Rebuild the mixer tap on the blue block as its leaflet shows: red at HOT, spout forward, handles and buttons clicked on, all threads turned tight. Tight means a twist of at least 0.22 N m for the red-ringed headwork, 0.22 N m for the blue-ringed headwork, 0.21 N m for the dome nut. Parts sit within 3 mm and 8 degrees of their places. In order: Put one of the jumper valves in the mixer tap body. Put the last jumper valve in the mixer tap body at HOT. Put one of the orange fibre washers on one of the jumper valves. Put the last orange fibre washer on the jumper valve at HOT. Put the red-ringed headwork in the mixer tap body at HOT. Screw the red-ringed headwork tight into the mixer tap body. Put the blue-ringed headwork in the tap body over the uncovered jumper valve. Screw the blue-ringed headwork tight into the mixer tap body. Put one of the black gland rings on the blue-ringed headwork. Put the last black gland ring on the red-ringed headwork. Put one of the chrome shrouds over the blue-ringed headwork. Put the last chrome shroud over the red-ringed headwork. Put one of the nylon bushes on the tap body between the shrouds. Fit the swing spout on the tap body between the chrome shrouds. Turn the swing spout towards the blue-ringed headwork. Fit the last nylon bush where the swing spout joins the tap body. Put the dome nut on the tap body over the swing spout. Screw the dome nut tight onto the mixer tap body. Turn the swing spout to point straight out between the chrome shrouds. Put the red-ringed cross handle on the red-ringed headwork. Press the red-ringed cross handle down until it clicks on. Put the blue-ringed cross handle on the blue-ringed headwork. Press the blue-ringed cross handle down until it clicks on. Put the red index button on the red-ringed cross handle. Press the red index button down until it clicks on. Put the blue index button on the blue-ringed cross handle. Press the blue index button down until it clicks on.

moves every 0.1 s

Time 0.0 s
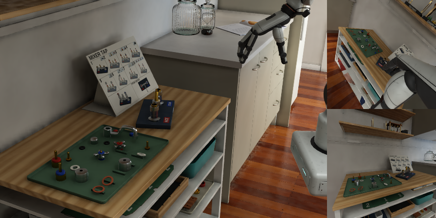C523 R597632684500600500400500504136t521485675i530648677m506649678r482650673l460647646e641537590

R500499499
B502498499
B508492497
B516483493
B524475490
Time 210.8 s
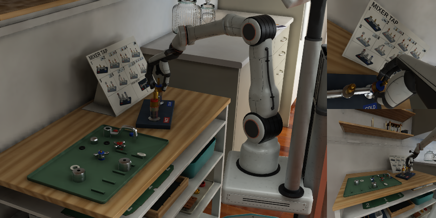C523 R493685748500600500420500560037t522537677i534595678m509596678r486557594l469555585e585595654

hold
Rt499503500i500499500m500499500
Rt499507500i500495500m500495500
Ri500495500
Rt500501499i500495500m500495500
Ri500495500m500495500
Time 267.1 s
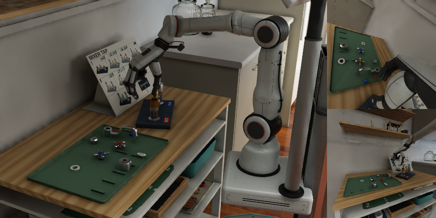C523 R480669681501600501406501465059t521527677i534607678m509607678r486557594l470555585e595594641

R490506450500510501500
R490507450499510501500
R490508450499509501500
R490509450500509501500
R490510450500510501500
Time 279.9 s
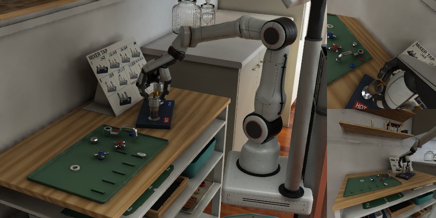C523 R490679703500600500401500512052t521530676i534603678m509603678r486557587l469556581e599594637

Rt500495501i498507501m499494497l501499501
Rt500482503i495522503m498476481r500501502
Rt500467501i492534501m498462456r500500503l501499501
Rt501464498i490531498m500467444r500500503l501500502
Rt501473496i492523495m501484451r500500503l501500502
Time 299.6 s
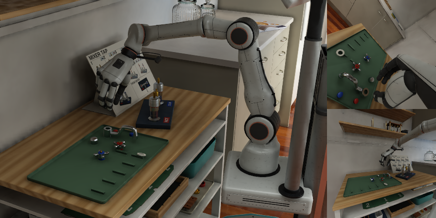C523 R449673667477596513452500412033t522539676i533594678m509594678r486557594l470555585e571598651

R501489500
hold
hold
hold
R501498500
R501500500
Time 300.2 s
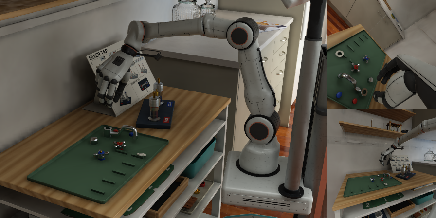C523 R449671667477596513452500412033t522539676i533594678m509594678r486557594l470555585e571598651

R500517499
R500535499
R500542499
R501539499
R501531500
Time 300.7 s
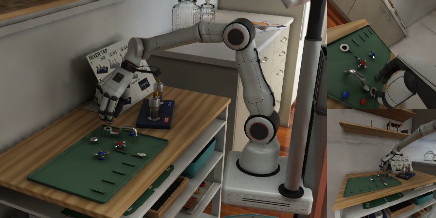C523 R449690666477596513452501412033t522539676i533594678m509594678r486557594l470555585e568599652

R501522500
R501511500
hold
hold
R501490500
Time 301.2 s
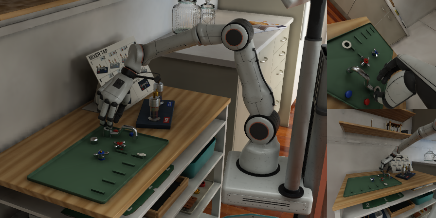C523 R449694666477596513452500412033t522539676i533594678m509594678r486557594l470555585e567599653

R501481500
R501472500
R501468500
R501465500
R501468500
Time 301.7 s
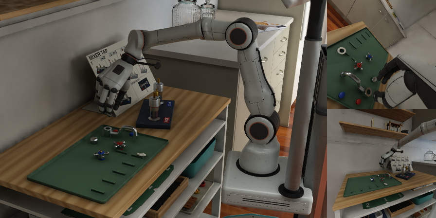C523 R449678666476596513452500412033t522539676i533594678m509594678r486557594l470555585e570598651

R501475500
R501481500
R501489501
hold
hold
hold
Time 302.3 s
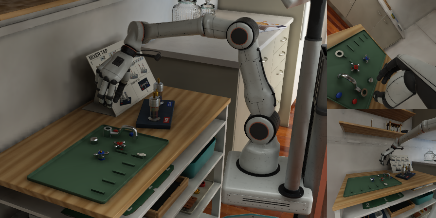C523 R449672666477596513452500412033t522539676i533594678m509594678r486557594l470555585e571598651

R501498499
R501500499
R501516500
R501535500
R501542500
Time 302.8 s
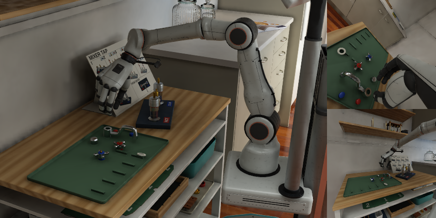C523 R449681666477596513452500412033t522539676i533594678m509594678r486557594l470555585e570598651

R501539499
R501531500
R501522500
R501511500
hold
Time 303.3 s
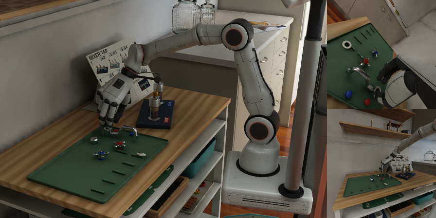C523 R449694666477596513452500412033t522539676i533594678m509594678r486557594l470555585e567599653

hold
Ri501501500
Rt521507500i502515502m500507502r500500501
Rt554532489i504552496m501540507r500497520l500499506
Rt569559468i504585478m500586495r495533566l495511542
Rt549578446i502582466m498601473r487606568l482559562
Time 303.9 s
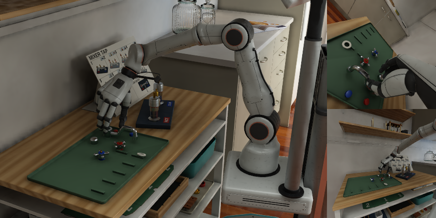C523 R449694666477596513452500412054t574567668i537646674m510638685r486556623l472555598e567599653

Rt506581438i500555466m497579460r489648517l470608533
Rt484554456i500523481l477598498
Rt486521482i499505495m499508493r502534482l490549484
Rt497499501i495484515m499486512r502500499l498511492
Rt499479515i487444536m498431532r501469518l500493505
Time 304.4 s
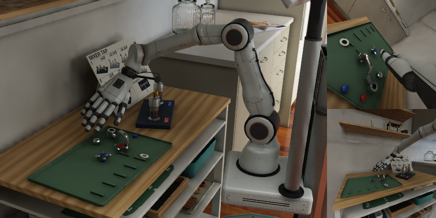C523 R449694666477596513452500412036t583645605i536696646m506710653r476694649l441663632e567599653

Rt486460520i488400537m500372504r505403514l510448517
Rt468444513i494391517m503371448r509369467l523401491
Rt452437494i499431501m503423434r509400431l524406451
Rt465457491i500472496r505461440l507449442
Rt481477495i499493498m501496489l507489465
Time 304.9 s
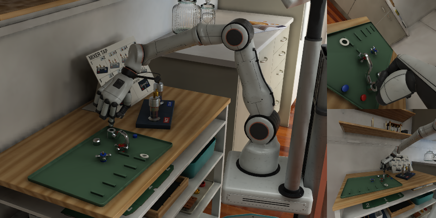C523 R449694666477596513452500412000t538570618i524577679m508562614r486557604l464554598e567599653

Rt495496497i500496499m501499492r500500491l505500491
R501498500t498497498i500494498m500501493r500501493l502500494
R501493500t498498498m500501495
R501488501499503500500t497498499l500501497
R501489503499509499500
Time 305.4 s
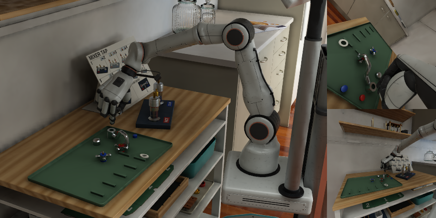C523 R449692666477596513450500413000t531563614i524568677m509562606r486557594l468555585e568599652

R500493504498515498500
R500496505498517497500
R500498507498518497500
R501499507498518498500
R501499507497518498500
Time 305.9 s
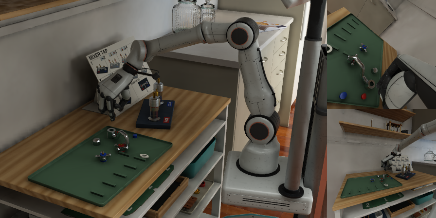C523 R449690669487598515426500433000t530563614i524568677m509562605r486557594l468555585e571597650

R501500506497518499500
R500501507498518499500
R501501506498518499500
R501500506497518499500
R501501506497518499500
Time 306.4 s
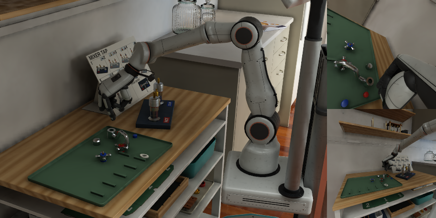C523 R449691673495599511407499462000t529563614i524568677m509562605r486557594l468555585e574597649

R501502506497518499500
R501502506497518499500
R501502506497517500500
R501503506497518500500
R502503506497518500500
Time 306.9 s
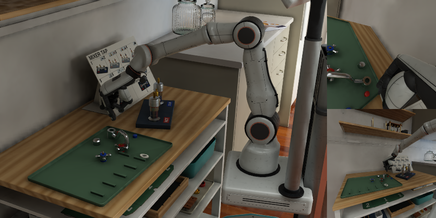C523 R449693676499600505400499496000t529563614i524568677m509562605r486557594l468555585e576596648

R501503506497518500500
R501505505497517501500
R501508503498513501500
R501510501499508500500
R501507501500504500500
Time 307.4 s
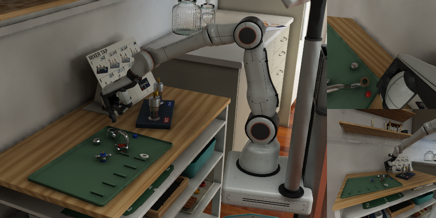C523 R449696678499600499403499523000t529563614i524568677m509562605r486557594l468555585e576596647

hold
hold
hold
R501492500
R503486499500501500500
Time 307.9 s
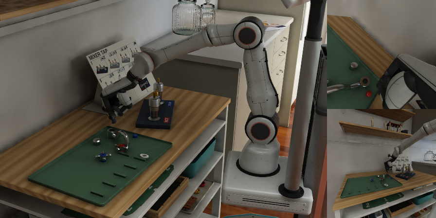C523 R449696678499600500403499524000t529563614i524568677m509562605r486557594l468555585e576596647

R509489494500503500500
R514499489500505500500
R511507491
R505511496500502500500
R501508499500501499500
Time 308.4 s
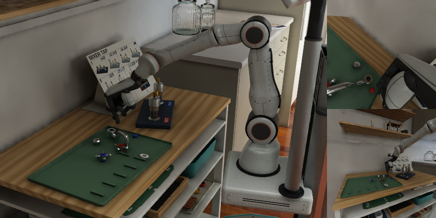C523 R454696675498600500404499530000t529563614i524568677m509562605r486557594l468555585e581595645

hold
R501499500
hold
R501501500
R500509501
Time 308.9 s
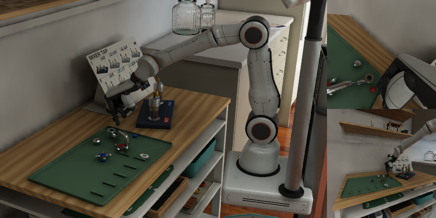C523 R454698674499600500405499530000t529563614i524568677m509562605r486557594l468555585e580595645

R500517501
R501518501
R501512500
R504506497
R507501493i500501500
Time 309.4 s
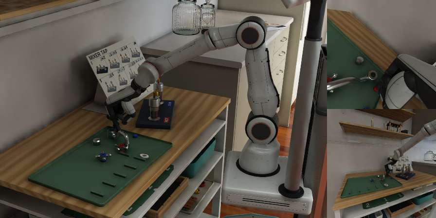C523 R454704674499600500404500530000t529563614i524568677m509562605r486557594l468555585e578596646

R509500491i500501500
R508500491i500502501
R508500492i499504502
R507500493i500502501
R505495496i500497499
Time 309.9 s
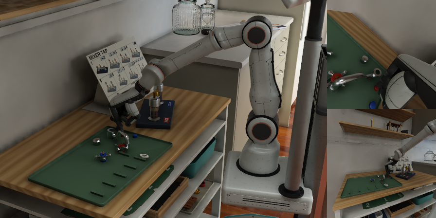C523 R458704670499600500405499530000t529563614i524570678m509562605r486557594l468555585e582595644

R502489499
R500481500
R500478500
R501479500i500501500
R500484500
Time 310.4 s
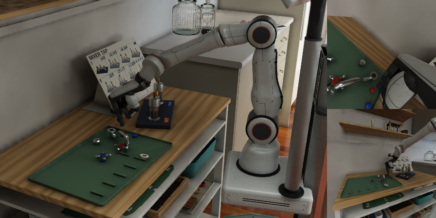C523 R458695670499600500405499530000t529563614i525567677m509562605r486557594l468555585e586594643

R500490500i500501500
Ri500499500
Ri500498500
Ri500499500
R501498500i500501500
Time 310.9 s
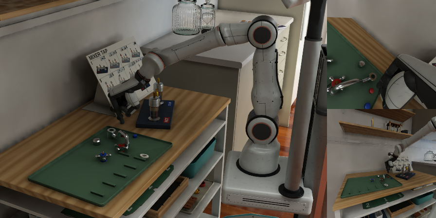C523 R458693669499600500404500530000t529563614i524567677m509562605r486557594l468555585e587594643

R501492500
R501488501
R501498501500502500500
R501512501500504500500i499502501
R501518500
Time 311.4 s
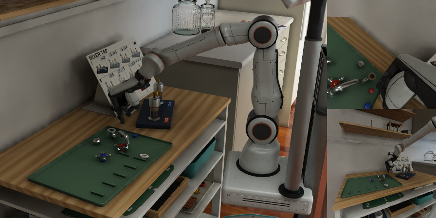C523 R458694670499600500406500533000t529562614i525566676m509562605r486557594l468555585e587594643

R501515500i500503501
R501508500500501500500
Ri500501500
hold
R501499500
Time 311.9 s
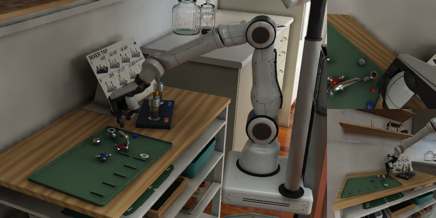C523 R459697670500600500406500534000t529562614i525568677m509562605r486557594l468555585e585594643

R501501500i500498500
R500508500
R500516500i500499500
R500517500i500501501
R502512500
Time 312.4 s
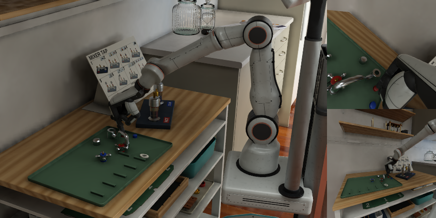C523 R458703669500600500406500534000t529562614i525567677m509562605r486557594l468555585e583595644

R505506498
R508501496
R509500494
R509499494
R506494496
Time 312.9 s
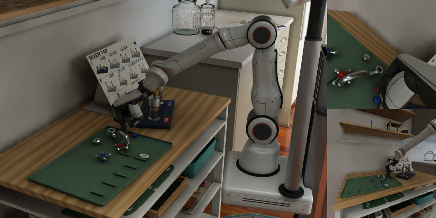C523 R462704667499600500406499534000t529562614i525567677m509562605r486557594l468555585e586594643

R502488499
R500482500
R500479500
R500479500
R501484501
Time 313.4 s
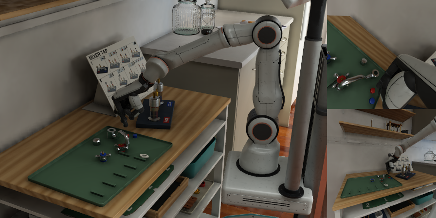C523 R462695667499600500406499534000t529562614i525567677m509562605r486557594l468555585e590594642

R501491501
hold
hold
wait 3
Rt500501511i499513504m500500506
Rt498490540i499537507m498507531
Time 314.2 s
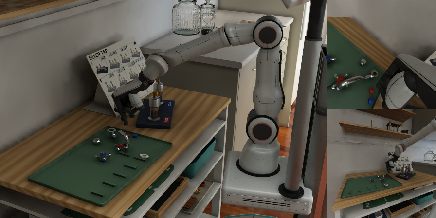C523 R462693667500600500406500534000t529563616i525569677m509562607r486557594l468555585e591594642

Rt494456560i502561504m498539561l501500500
Rt493431548i505564498m500572562
Rt495434520i506538496m502571537l501500500
Rt498464501i504522495l501500500
Rt499486497i505509497m501523500
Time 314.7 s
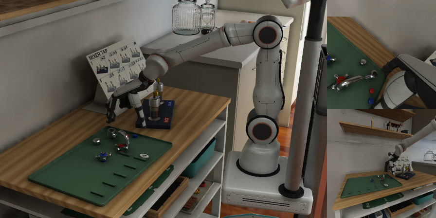C523 R462693667500600500406500534129t522489677i530642679m509638678r486557594l469555585e591594642

hold
Rm500507500
R501497500t500507501i501500499m500494500
R500493500500498500500t500513501i501495499m500488500
R500489499501495500500t500515501i501494499m500488500
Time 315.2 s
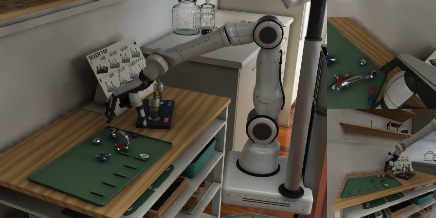C523 R462692667499600500406500533127t522492677i533640680m509642678r486557594l470555585e591594642

R499491499502490500500t500512500m500488500
R497494499503485500500t500512500i500493499m500488500
R496496498503482499500t500512500i500489500m500488500
R496497497503482499500t500512500i500489500m500488500
R496498498503482500500t500510500i500489500m500488500
